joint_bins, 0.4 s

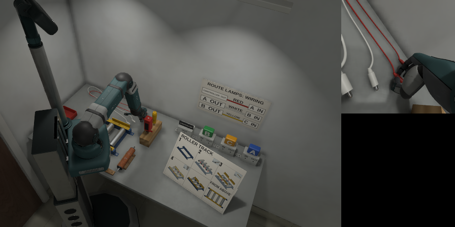R joints -51 75 91 -23 -11, 411 454 -4, 9 -6 -99, 50 86 0, 1, tips 17 34 106, 19 56 107, 7 44 69. Torso joints 784. Base. Camera 169 -814 1473, 22 64 -73, 96 -26 7

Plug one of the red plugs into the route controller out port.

128 125 131 128 128 0 128 128 128 128 128 128 128 128 125 128 128 128 128
